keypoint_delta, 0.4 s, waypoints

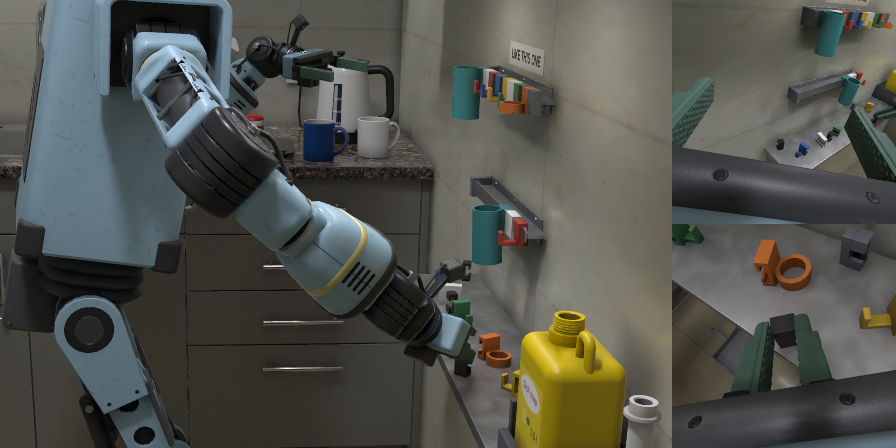R 188 533 1313, 53 58 62, 76 0 -65, 19. L 23 203 1989, 81 7 -59, -59 9 -80, 110. Base. Camera 572, 0 25 97, 100 -2 0

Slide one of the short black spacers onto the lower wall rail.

R515402554573500426530499440 L500500500 B500500500
